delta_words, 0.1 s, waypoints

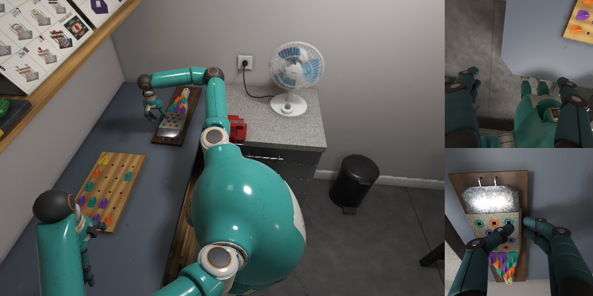R -345 900 1057, 1 99 12, -99 -1 14, 14, tips 0 -16 146, 12 15 147, -12 15 147. L -353 719 298, 0 100 0, -2 0 100, 126, tips 0 75 145, 12 -74 147, -12 -74 147. Base. Camera 1002, -1 73 69, 100 2 0

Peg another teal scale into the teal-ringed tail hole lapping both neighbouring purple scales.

R left 23 near 69 tipnear 1t500500500i500500500m500500500 L up 1 tipaway 0 B500500500
